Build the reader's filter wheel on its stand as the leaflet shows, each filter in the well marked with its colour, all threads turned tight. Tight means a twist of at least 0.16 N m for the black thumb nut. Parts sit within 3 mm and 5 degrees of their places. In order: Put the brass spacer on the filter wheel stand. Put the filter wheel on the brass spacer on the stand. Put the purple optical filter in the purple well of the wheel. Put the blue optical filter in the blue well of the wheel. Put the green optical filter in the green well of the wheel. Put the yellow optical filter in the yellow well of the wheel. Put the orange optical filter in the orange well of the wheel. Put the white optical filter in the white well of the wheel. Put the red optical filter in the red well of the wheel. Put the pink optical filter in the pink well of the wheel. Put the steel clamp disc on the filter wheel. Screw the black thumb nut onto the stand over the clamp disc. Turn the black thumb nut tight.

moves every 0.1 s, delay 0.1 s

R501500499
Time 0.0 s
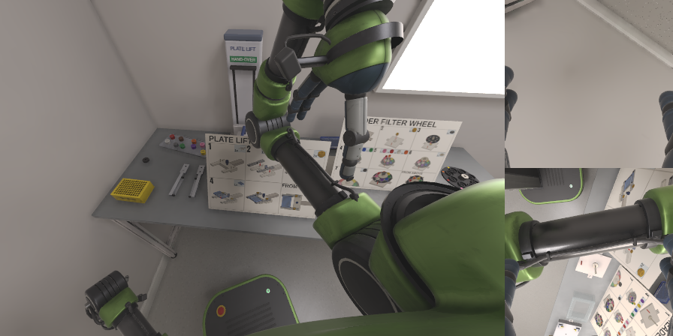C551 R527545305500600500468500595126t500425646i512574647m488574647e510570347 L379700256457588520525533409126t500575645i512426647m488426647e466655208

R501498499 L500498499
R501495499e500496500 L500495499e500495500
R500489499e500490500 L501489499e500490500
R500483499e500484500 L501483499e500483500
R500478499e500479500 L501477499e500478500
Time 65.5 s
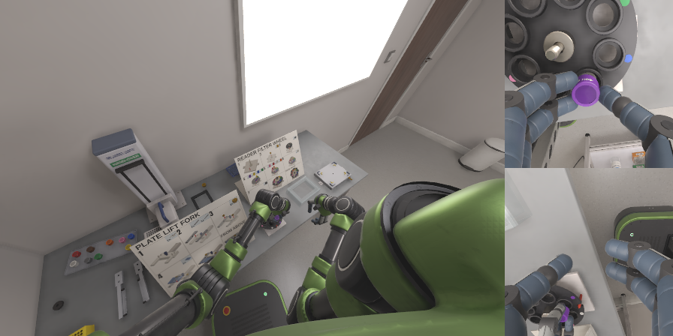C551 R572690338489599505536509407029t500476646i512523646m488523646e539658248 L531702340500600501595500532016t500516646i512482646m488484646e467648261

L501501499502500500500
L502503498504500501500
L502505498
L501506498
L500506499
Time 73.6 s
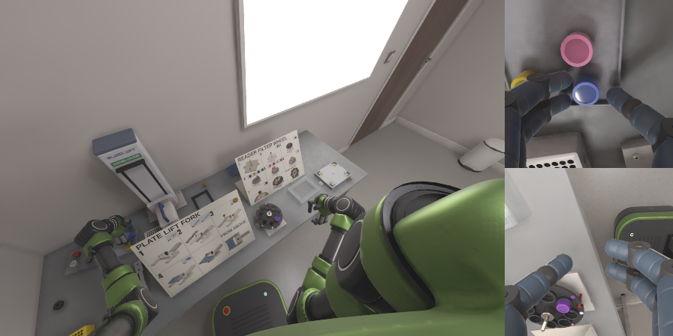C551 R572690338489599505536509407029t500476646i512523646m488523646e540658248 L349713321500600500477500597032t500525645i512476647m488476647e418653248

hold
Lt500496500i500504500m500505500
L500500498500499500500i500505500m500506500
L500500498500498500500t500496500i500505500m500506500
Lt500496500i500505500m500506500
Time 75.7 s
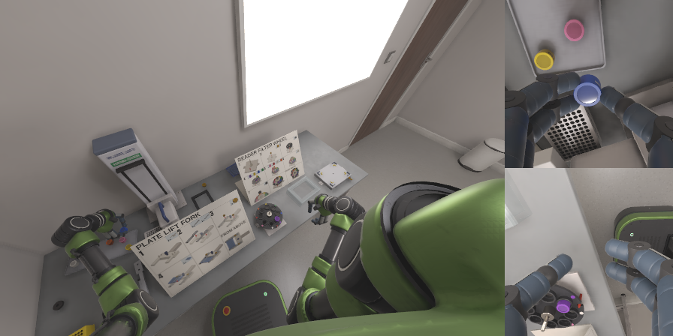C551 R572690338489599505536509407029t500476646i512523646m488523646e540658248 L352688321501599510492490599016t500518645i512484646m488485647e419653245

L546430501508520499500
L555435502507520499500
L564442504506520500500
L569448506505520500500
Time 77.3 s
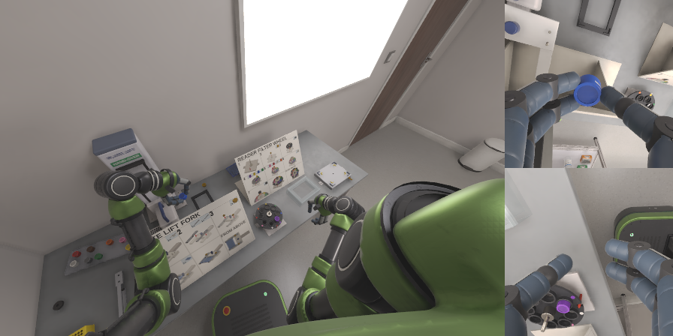C551 R572690338489599505536509407029t500476646i512523646m488523646e540658248 L439637335512598517571479567016t500518645i512484646m488485647e435652261

L585489517499524502500
L586492516499524502500
L586495516499525502500
L586499515499525502500
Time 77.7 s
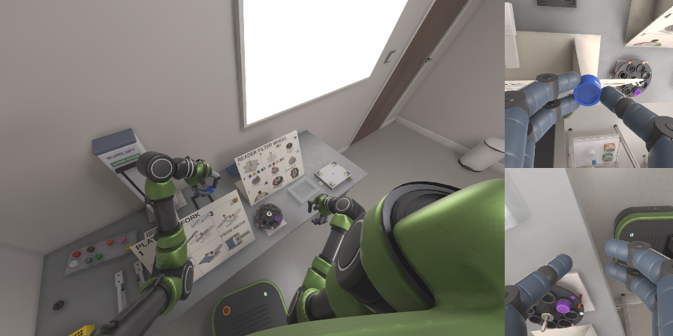C551 R572690338489599505536509407029t500476646i512523646m488523646e540658248 L466634340513598512587483547016t500518645i512484646m488485647e445647270

L585505513499526502500
L585511512499526502500
L583520510499527502500
L581528509499528503500
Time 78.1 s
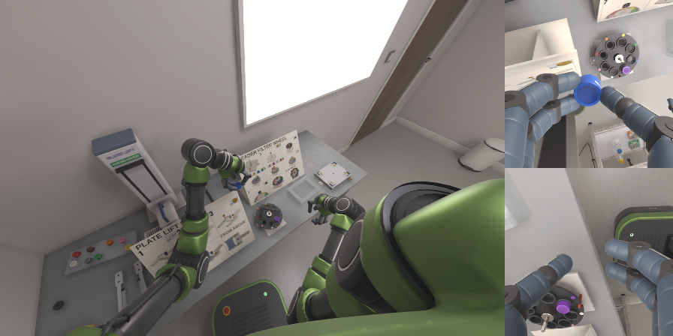C551 R572690338489599505536509407029t500476646i512523646m488523646e539658248 L492636345513599507597486521016t500518645i512484646m488485647e456642277

L576538507500529503500
L571547505500529503500
L563557503500530503500
L554565501500531504500
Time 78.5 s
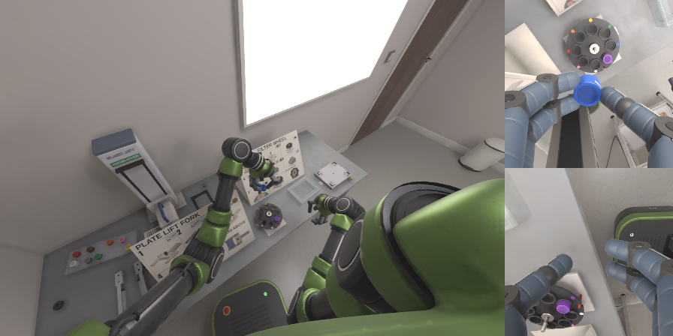C551 R572690338489599505536509407029t500476646i512523646m488523646e539658248 L516648347510599502599490490016t500518645i512484646m488485647e466638280

L544572500501531504500
L534576499501531504500
L524575499502530504500
L516569499502528504500
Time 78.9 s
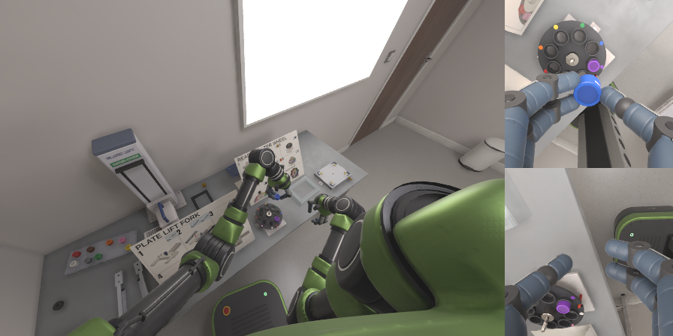C551 R572690338489599505536509407029t500476646i512523646m488523646e539658248 L530670348505600499591495458016t500518645i512484646m488485647e473634281

L509558498502524504500
L504547498501519503500
L501538498501512502500
L500533498
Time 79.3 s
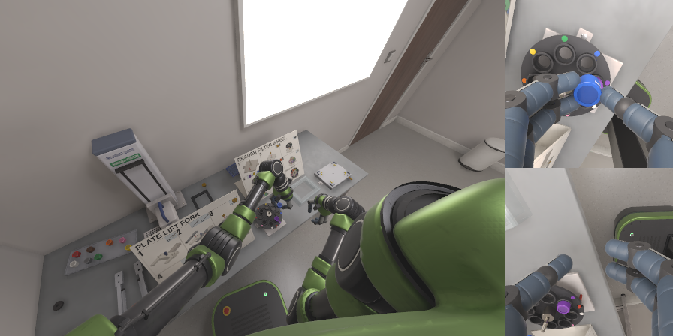C551 R572690338489599505536509407029t500476646i512523646m488523646e539658248 L533689348501600500577499436016t500518645i512484646m488485647e477629284

L499530498
L499528499
L499521499t500493499i500507498m500508497
hold
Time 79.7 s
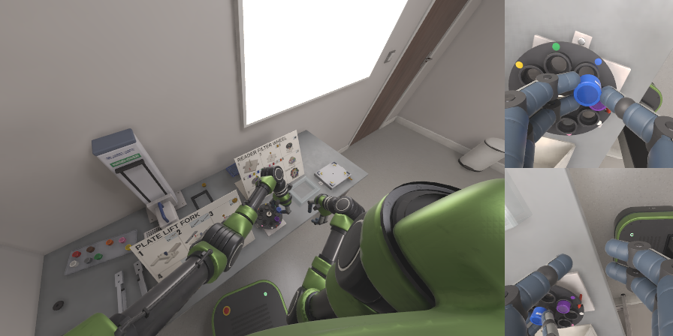C551 R572690338489599505536509407029t500476646i512523646m488523646e539658248 L533699348500600500575500433016t500518645i512484646m488485647e478628286

hold
hold
hold
hold
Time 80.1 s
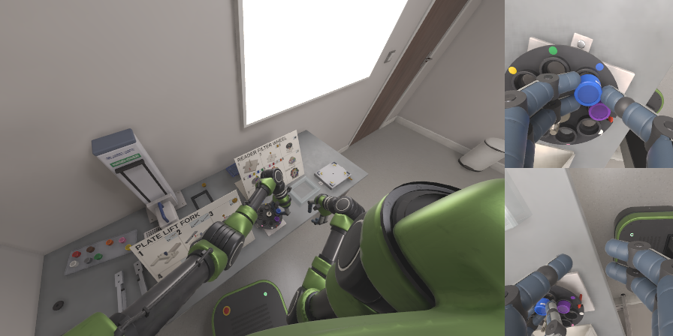C551 R572690338489599505536509407029t500476646i512523646m488523646e539658248 L533701348500600500575500433016t500519646i512484646m488486647e478627286

hold
L499499498
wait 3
L497503498501500499500
L496507498
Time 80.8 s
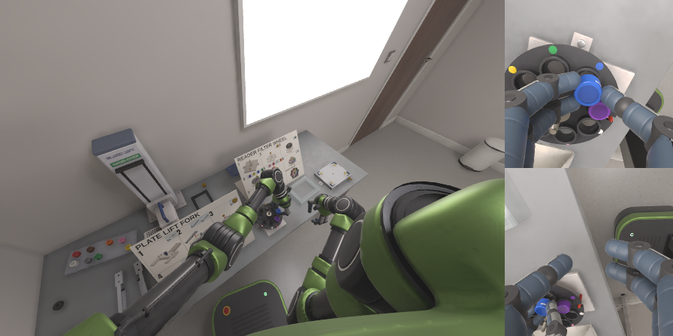C551 R572690338489599505536509407029t500476646i512523646m488523646e539658248 L533701348500600500575500433016t500519646i512484646m488486647e478628286

L496508498
L497508498501500499500
L498507498
L499507498
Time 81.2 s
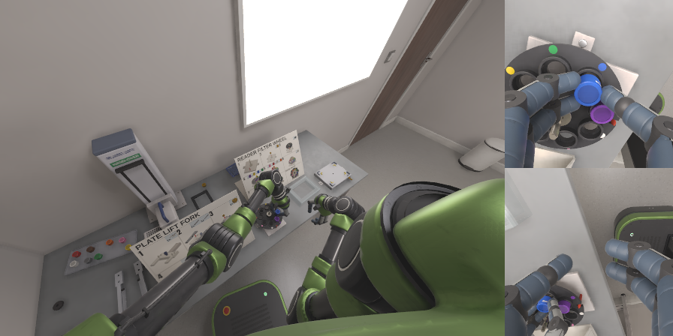C551 R572690338489599505536509407029t500476646i512523646m488523646e539658248 L532703348501600501575500434016t500519646i512484646m488486647e477629285

L499505499
hold
L499501499t500492497m500506498
hold
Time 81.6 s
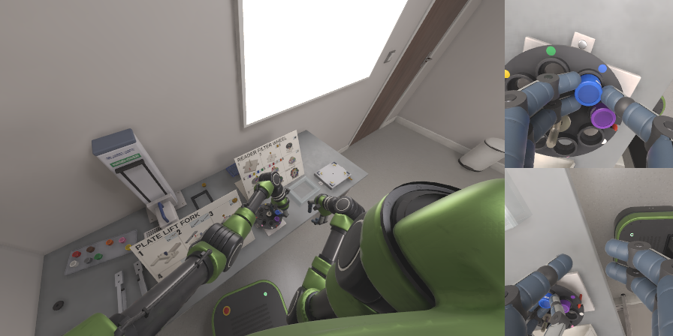C551 R572690338489599505536509407029t500476646i512523646m488523646e539658248 L532705348501600502575500433016t500519646i512484646m488487646e477629285

hold
Lt500496498i500503499m500503499
L499500498500499500500t500500501i500501500m500501500
L499500498500498500500t500501500i500498500m500498500
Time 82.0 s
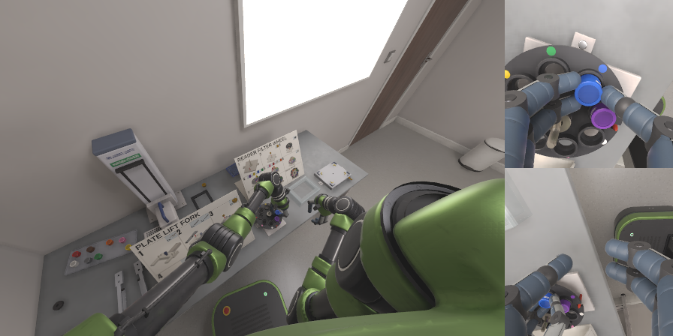C551 R572690338489599505536509407029t500476646i512523646m488523646e539658248 L532705348501600502575500433017t500519645i512484646m488487646e477629285

Lt500502500i500497500m500497500
L499500499500498500500t500503499i500496500m500495500
L499499499500498500500t500504500i500496500m500495501
L500497499t500502500i500496500
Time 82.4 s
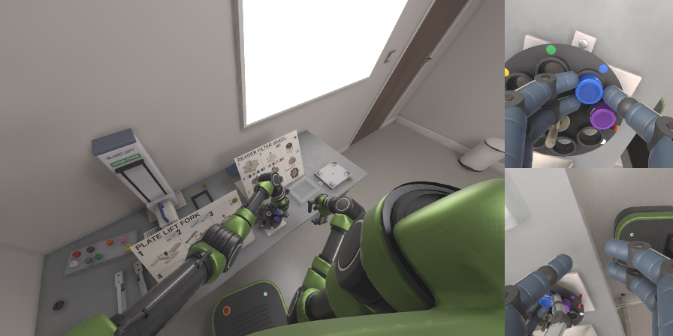C551 R572690338489599505536509407029t500476646i512523646m488523646e539658248 L532705348501600501576500435023t500522646i512482646m488483646e477629285

L500493499i500496500m500498500
L500483499500501500500i500496500
L499471499500502500500i500498500m500498500
L499455499501497499500m500497500
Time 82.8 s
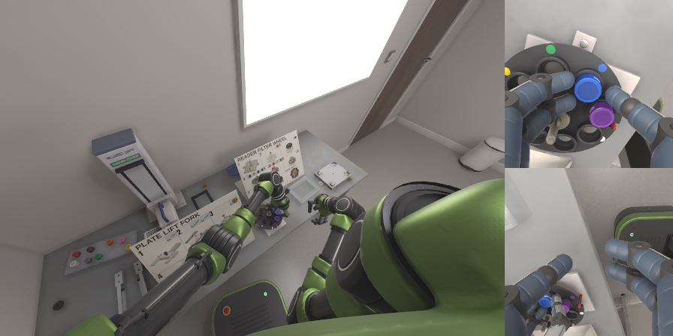C551 R572690338489599505536509407029t500476646i512523646m488523646e539658248 L532703348501600501576500435028t500524646i512478646m488481646e476630284

L497443498502488499500
L493431498504477499500t500499500
L487423497504469499500
L479420496505464498500
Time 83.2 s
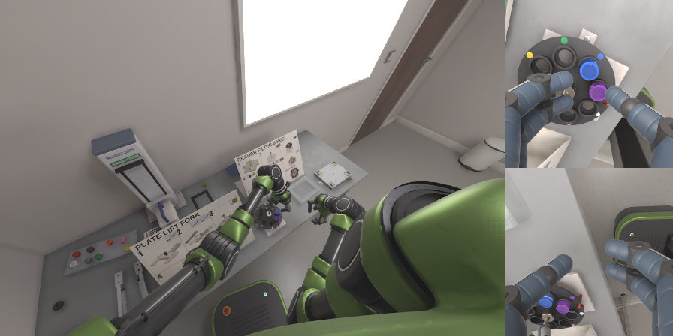C551 R572690338489599505536509407029t500476646i512523646m488523646e539658248 L531685348501600504584501446029t500523646i512477646m488478646e473636278

L471420496504463497500
L461424495504463496500
L452428495504464496500
L443435493504465496500
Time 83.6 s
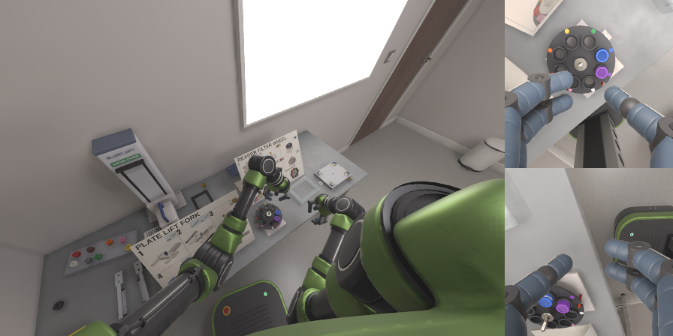C551 R572690338489599505536509407029t500476646i512523646m488523646e539658248 L522660347502599510599500483028t500523646i512477646m488478646e467641274

L436442493504467496500
L429451491503468496500
L424459490503470496500
L420468488502471496500
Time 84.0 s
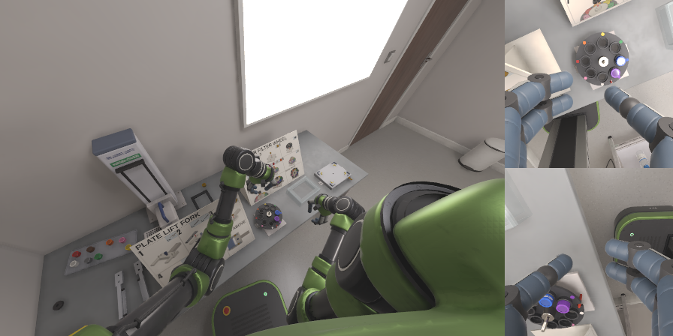C551 R572690338488599505536509407029t500476646i512523646m488523646e539658248 L503642346502599515598495518028t500523646i512477646m488478646e460645272

L417476487502472496500
L415484486501473496500
L414491485501474497500
L413497483501476497500
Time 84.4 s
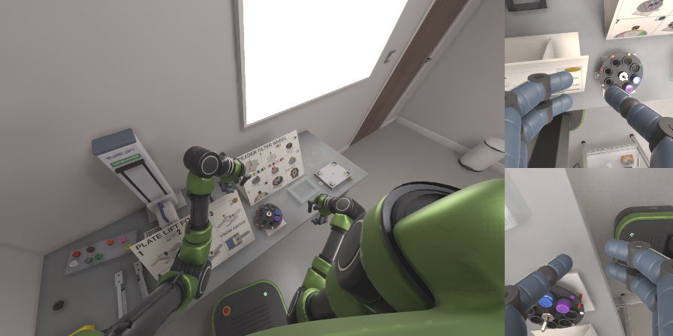C551 R572690338489599505536509407029t500476646i512523646m488523646e539658248 L477635342503598518588489546028t500523646i512477646m488478646e449648268

L414503482501477497500
L414508481501478497500
L415512480500478496500
L416516479500479496500
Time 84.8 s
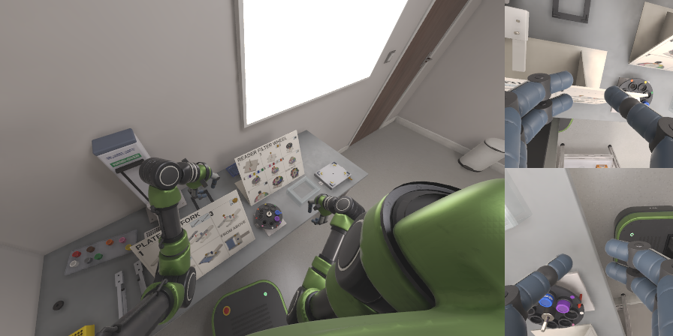C551 R572690338489599505536509407029t500476646i512523646m488523646e540658248 L450636337502598520573485566028t500523646i512477646m488478646e439652260

L417519478500479497500
L419522477499480497500
L420524477499481497500
L421526477498481497500
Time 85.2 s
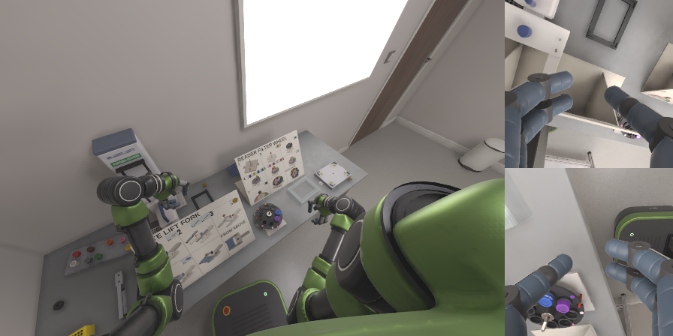C551 R572690338489599505536509407029t500476646i512523646m488523646e540658248 L425642330502598520556482581028t500523646i512477646m488478646e433655250

L421528476498482498500
L422529476498482498500
L423531475498482498500
L423532475498482498500
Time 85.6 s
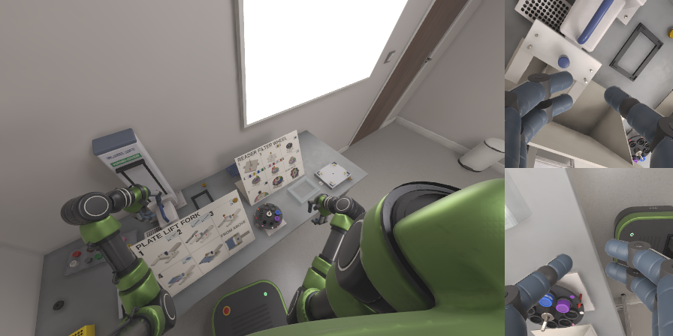C551 R572690338489599505536509407029t500476646i512523646m488523646e540658248 L400651323502598518538482591028t500523646i512477646m488478646e429656244

L424533475497482498500
L424534475496482499500
L425535475496482499500
L425537476496482499500
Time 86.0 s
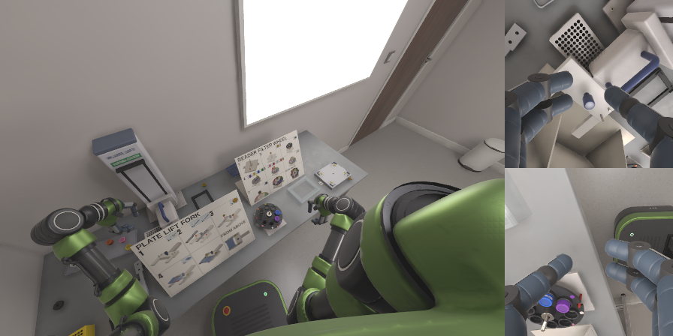C551 R572690338489599505536509407029t500476646i512523646m488523646e540658248 L376661315502599516519484597028t500523646i512477646m488478646e425655241

L426538476496482499500
L426539476495481499500
L428541476495481499500
L429543477495480500500
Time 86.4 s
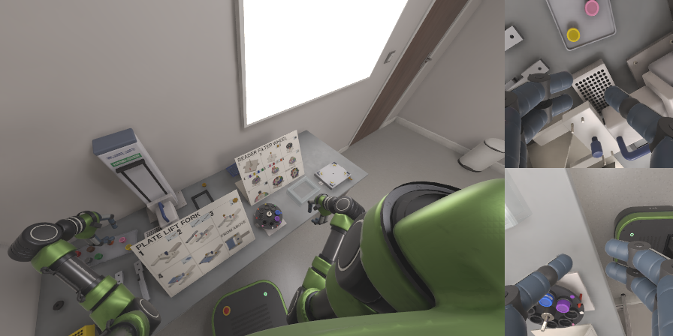C551 R572690338489599505536509407029t500476646i512523646m488523646e540658248 L353673308502599511499489599028t500523646i512477646m488478646e417654242

L431546478494480500500
L435550480494479501500
L442552482494480501500
L456553486494481501500
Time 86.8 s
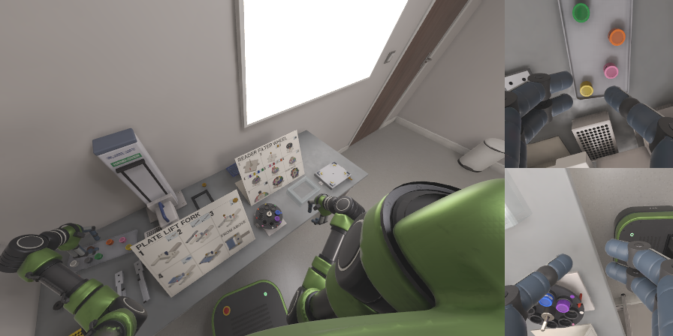C551 R572690338489599505536509407029t500476646i512523646m488523646e540658248 L331688301501600505477495597028t500523646i512477646m488478646e409650243

L470549490495484501500
L484535495496489501500
L493519498498494502500
hold
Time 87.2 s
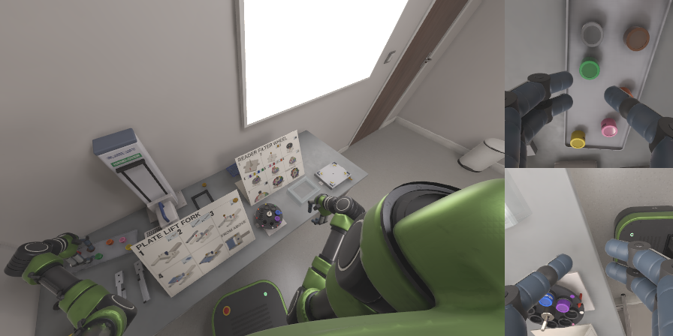C551 R572690338489599505536509407029t500476646i512523646m488523646e540658248 L321703298501600500462500592028t500523646i512477646m488478646e405648244

hold
hold
hold
hold
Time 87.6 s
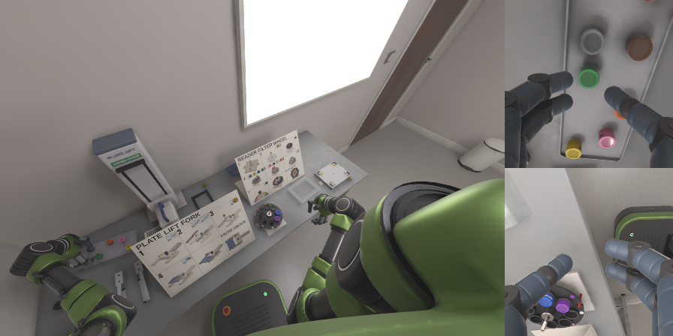C551 R572690338489599505536509407029t500476646i512523646m488523646e540658248 L321704298500600500461500592028t500523646i512477646m488478646e406649244

hold
L502499501
hold
hold
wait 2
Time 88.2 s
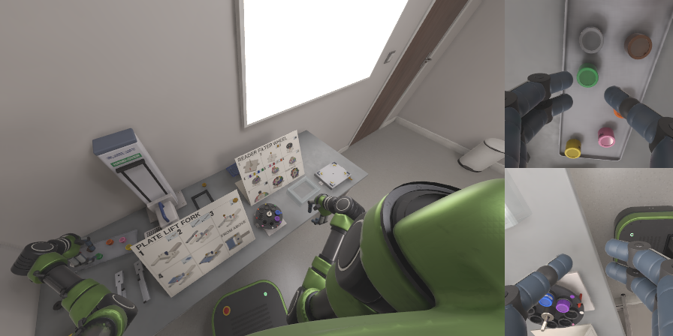C551 R572690338489599505536509407029t500476646i512523646m488523646e540658248 L321704298500600500461500592028t500523646i512477646m488478646e406649244

L500505499500497500500t500502500i500499501m500498501
L500512500500495500500
L501518500i500499500m500498500
L501521500
L501519499
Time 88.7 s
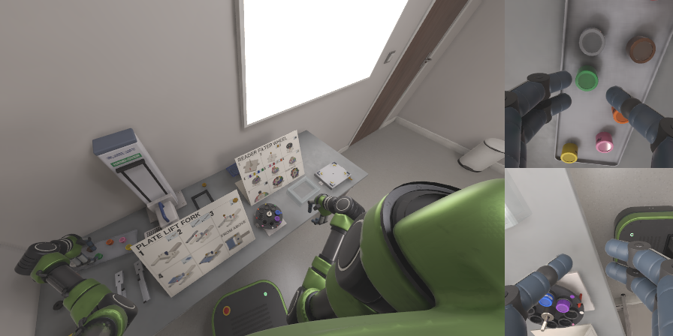C551 R572690338489599505536509407029t500476646i512523646m488523646e540658248 L321708298500600500457500590031t500525646i512476647m488476647e406649244

L501516499
L501510499
hold
hold
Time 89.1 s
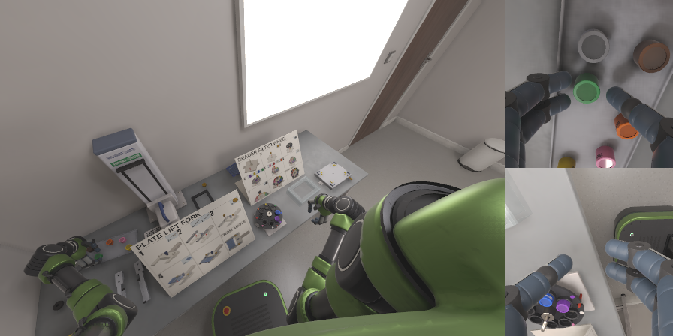C551 R572690338489599505536509407029t500476646i512523646m488523646e540658248 L321713298500600500457500590032t500525646i512476646m488476646e406649244

hold
hold
L501500499500499500500t500494500i500504500m500505500
hold
L501500499500498500500t500494500i500504500m500505500
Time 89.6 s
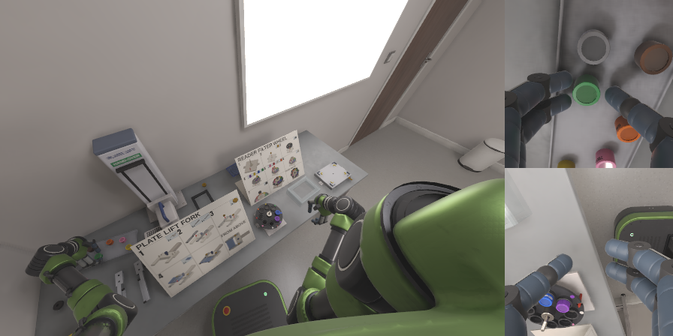C551 R572690338489599505536509407029t500476646i512523646m488523646e540658248 L321713298500600500456500590025t500521646i512479646m488479647e406649244

L501500499500498500500t500494500i500504500m500505500
L501499500500498500500t500494500i500504500m500505500
L500499500500498500500t500499500i500504500m500505500
L500499500500498500500t500497498i500502499m500502499
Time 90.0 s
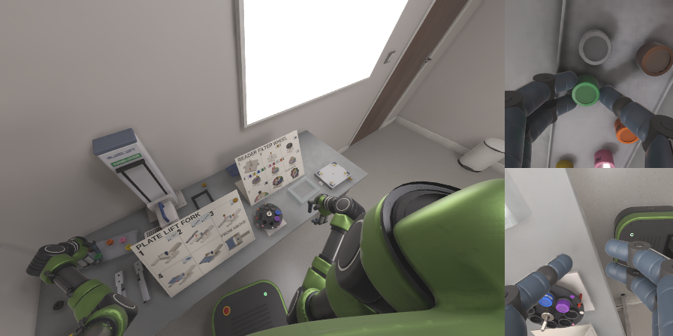C551 R572690338489599505536509407029t500476646i512523646m488523646e540658248 L321713298500600500454500589018t500517646i512481647m488483647e406649244

Lt500493497i500504498m500504498
L501499499500498500500t500489496i500505498m500505498
Lt500491497i500506498m500506498
L501497499500498500500i500507498
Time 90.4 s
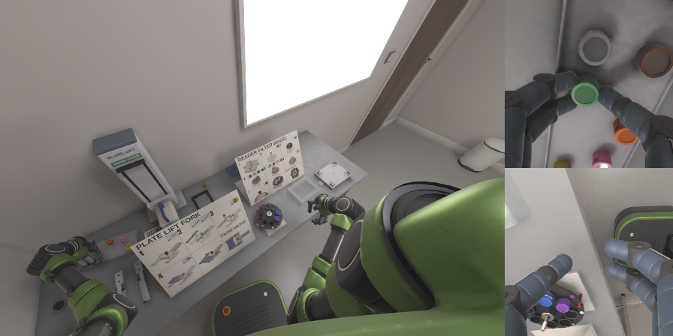C551 R572690338489599505536509407029t500476646i512523646m488523646e540658248 L321713298500600500452500588016t500515645i512481646m488483647e406649244

L501493499m500507498
L501483499501502501500
L502471499502506501500
L510456500506509502500
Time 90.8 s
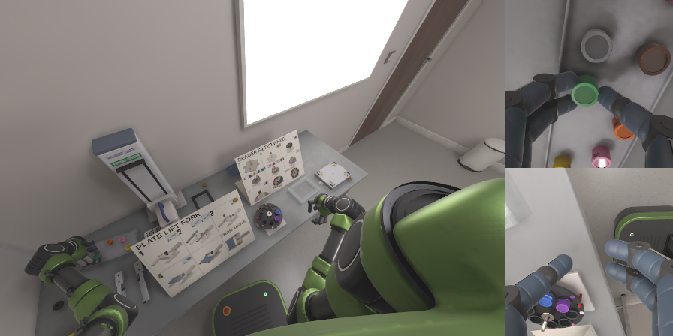C551 R572690338489599505536509407029t500476646i512523646m488523646e540658248 L321709298500600500453500588016t500515645i512482646m488483647e407649244

L522446501510510503500
L541445505512511503500
L557450510513512504500
L569457516511513504500
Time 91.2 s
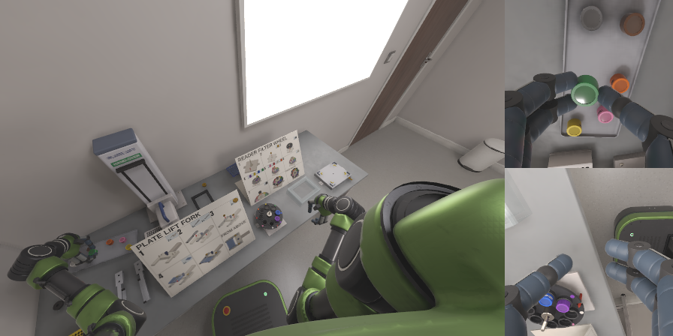C551 R572690338489599505536509407029t500476646i512523646m488523646e540658248 L331693300497599512464488592016t500515645i512482646m488483647e415653239

L574463521510514504500
L576467524508516503500
L576468527507517503500
L576469528505519503500
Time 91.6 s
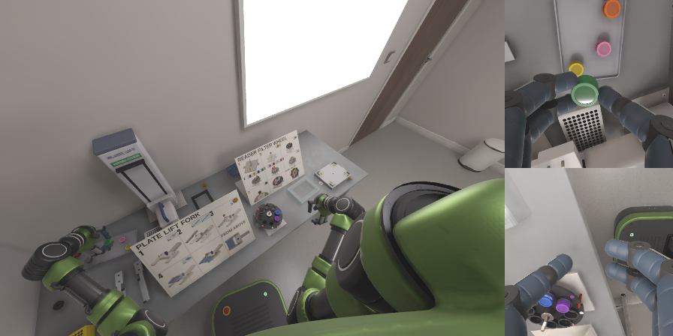C551 R572690338489599505536509407029t500476646i512523646m488523646e540658248 L353682307494597522480477595016t500515645i512482646m488483647e429657234

L575468530504519503500
L574468530502520503500
L574467531501521503500
L573466531500522503500
